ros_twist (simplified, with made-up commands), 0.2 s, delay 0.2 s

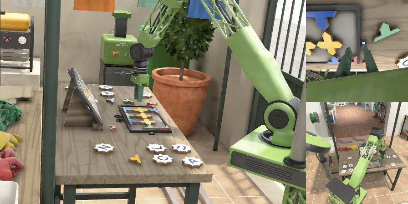R 772 -32 38, -1 0 -100, 85 -52 -1, 30. Base. Camera -397 1800 699, 49 -82 -29, -84 -53 9

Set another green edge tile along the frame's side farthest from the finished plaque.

twist: {linear: {x: 0.133, y: -0.028, z: -0.016}, angular: {x: 0.00, y: 0.01, z: 0.38}}
gripper: {position: 0.030}
cmd_vel: {linear: {x: 0.000, y: 0.000}, angular: {z: 0.00}}
